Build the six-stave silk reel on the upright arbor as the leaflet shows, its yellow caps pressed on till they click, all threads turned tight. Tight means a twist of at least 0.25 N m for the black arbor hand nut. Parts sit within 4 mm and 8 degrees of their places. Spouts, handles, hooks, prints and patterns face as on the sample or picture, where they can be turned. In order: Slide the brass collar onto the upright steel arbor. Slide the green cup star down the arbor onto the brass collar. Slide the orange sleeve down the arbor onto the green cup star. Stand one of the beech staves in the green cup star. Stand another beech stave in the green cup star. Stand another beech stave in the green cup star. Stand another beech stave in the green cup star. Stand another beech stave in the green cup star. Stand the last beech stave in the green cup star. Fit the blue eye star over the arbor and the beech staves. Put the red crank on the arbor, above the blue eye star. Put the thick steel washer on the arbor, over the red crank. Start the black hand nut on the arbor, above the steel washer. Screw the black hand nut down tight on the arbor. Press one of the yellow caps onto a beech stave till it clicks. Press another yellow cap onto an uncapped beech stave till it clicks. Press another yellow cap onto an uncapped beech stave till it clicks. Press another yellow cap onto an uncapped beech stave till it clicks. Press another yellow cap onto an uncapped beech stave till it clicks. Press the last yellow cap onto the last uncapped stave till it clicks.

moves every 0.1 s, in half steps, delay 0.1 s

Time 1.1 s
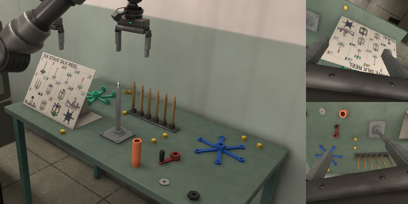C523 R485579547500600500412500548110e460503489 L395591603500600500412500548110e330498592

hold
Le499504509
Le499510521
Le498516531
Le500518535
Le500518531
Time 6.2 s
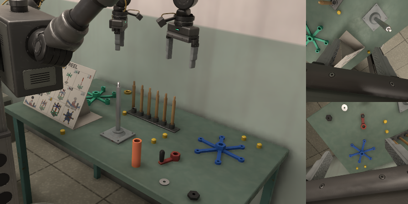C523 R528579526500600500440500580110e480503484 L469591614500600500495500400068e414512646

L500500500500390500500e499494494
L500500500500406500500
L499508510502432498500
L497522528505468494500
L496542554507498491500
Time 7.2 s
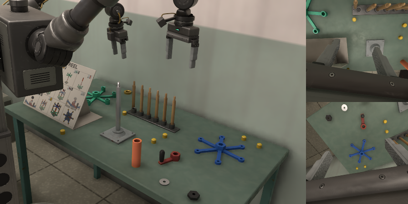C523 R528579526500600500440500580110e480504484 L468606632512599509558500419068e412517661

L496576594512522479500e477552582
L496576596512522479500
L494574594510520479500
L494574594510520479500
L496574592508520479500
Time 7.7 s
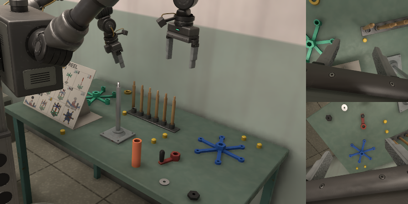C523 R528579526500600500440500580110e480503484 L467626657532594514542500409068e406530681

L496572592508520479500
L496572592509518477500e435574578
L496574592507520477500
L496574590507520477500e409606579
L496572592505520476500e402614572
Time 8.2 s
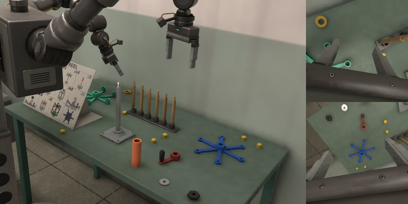C523 R528579526500600500440500580110e480504484 L466642677549586514528500404068e392547700

L494572592505520476500e403602556
L496570590503520476500e405600542
L497570588503520474500e412600529
L497572588503520474500e430594517
L499570588503520474500e453582505
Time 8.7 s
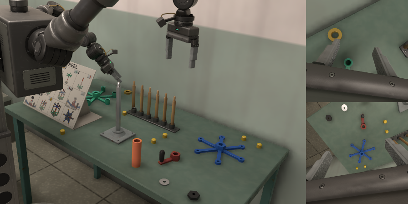C523 R528579526500600500440500580110e480504484 L465662701567574507510500400068e370573712

L501570585501520476500
L508564571500518480500
L519552546500512486500
L526534523499506492500
L517516506498502496500
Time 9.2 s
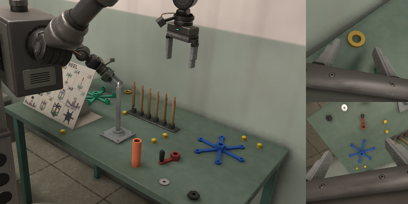C523 R528579526500600500440500580110e480504483 L466677718578563497497500400068e365590712

hold
hold
hold
hold
hold
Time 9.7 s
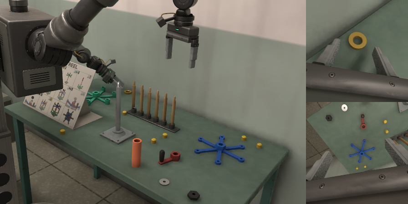C523 R528579526500600500440500580110e480504484 L467679718579562497496500400068e367593710

L502500500
L504498500
hold
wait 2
L512512497
L525522495
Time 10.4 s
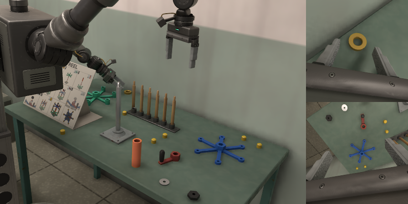C523 R528579526500600500440500580110e480503484 L468678718579562497496500400068e367593710

L535530492
L535530496
L530526497
L522518498
L512508499
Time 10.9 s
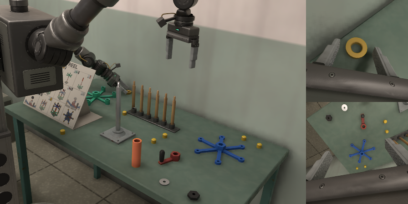C523 R528579526500600500440500580110e480503484 L475685717578562497496500400068e375599706

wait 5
L498500500
hold
hold
hold
L500500500500500498460
L500500500500500498460
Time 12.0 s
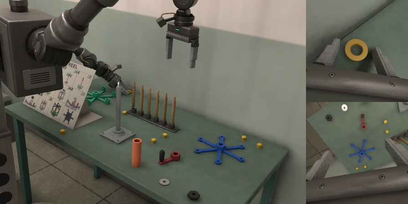C523 R528579526500600500440500580110e480504484 L476686717579562497496500400068e376600705

L498500500500500500460
L500498500500502500460
L500500500500500500460
L500500500500500500490
L500486496500502500490
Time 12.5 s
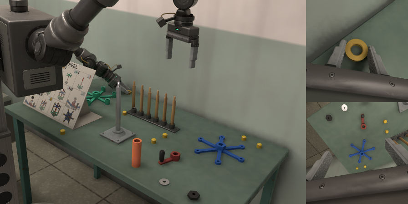C523 R528579526500600500440500580110e480504484 L476686717579561497496500400044e376601705

L499464490500504500490
L499444468500510500500
L499436438500520500500
L498436407500530500500
L497438393500536500500
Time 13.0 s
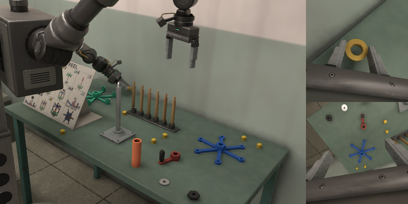C523 R528579526500600500440500580110e480503484 L476676709578561490487500401044e374594708

L498442385500540500500e505448509
L498442385500540500500e516448504
L498442385500540500500
L496440385500538500500
L496444383500538500500
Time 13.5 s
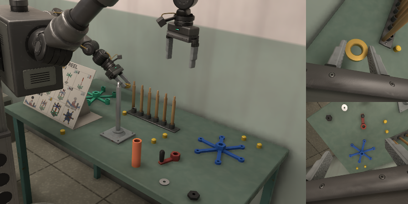C523 R528579526500600500440500580110e480503484 L476662682571562466457501410044e375581710

L496442385498538500500
L496442387498540500500
L494442387500540500500
L494442389500538500500e544450481
L494440387500538500500
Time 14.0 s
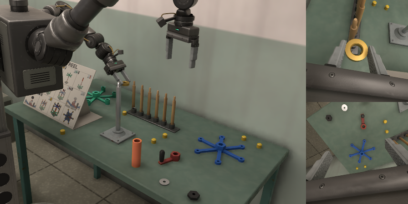C523 R528579526500600500440500580110e480503484 L475648654557562446431501428044e382572708

L494442389500538500500
L494442389500538500500
L494442389500538500500
L494440389498538500500
L492444388500538502500
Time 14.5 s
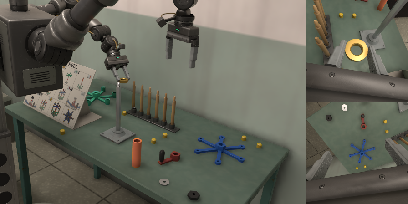C523 R528579526500600500440500580110e481503483 L473634627537562431412501453044e395561701

L492442390500538500500
L491442392500538500500e559456440
L491440392498538500500
L491444394500538500500
L493446397500536500500
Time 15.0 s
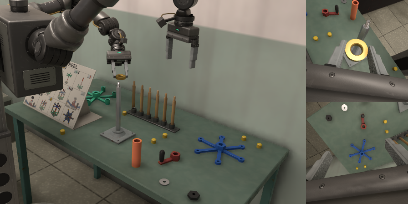C523 R528579526500600500440500580110e480504484 L471620601513562422401500483044e409551688

L492464409500532500500
L495490431498524500500
L496510461498514500500
L498510486
hold
